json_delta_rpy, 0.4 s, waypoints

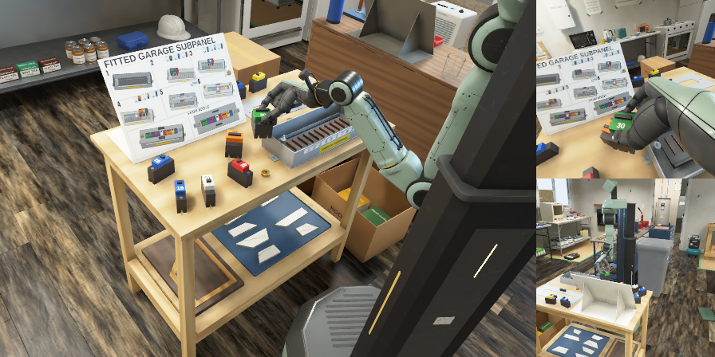R 353 417 163, -3 70 -71, 100 4 0, 23, tips 20 27 148, 20 83 149, 8 54 76, -14 51 68. Base. Camera -681 572 797, 75 -14 -64, -9 -99 10

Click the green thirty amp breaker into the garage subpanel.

{"arm": {"position": {"x": 39.0, "y": -94.9, "z": -5.4}, "rotation": {"roll": 0.2, "pitch": 0.2, "yaw": 26.7}, "grip": 0.06, "thumb": {"thumb_x": 2.1, "thumb_y": 21.7, "thumb_z": -5.1}, "index": {"index_x": 3.2, "index_y": -21.3, "index_z": -5.6}, "middle": {"middle_x": 0.0, "middle_y": -0.8, "middle_z": 0.7}, "ring": {"ring_x": 0.0, "ring_y": -0.8, "ring_z": 0.5}}}
